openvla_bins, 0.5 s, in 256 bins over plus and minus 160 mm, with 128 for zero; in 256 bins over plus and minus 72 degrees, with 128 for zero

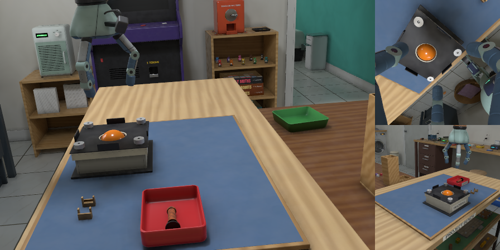R -166 -84 781, 7 93 35, -97 14 -19, 86, tips 0 -51 146, 44 25 147, -44 26 147. Base. Camera 388, -6 -94 -35

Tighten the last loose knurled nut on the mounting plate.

125 126 127 128 128 128 155 128 128 128 128 128 128 128 128 128 128 128 128
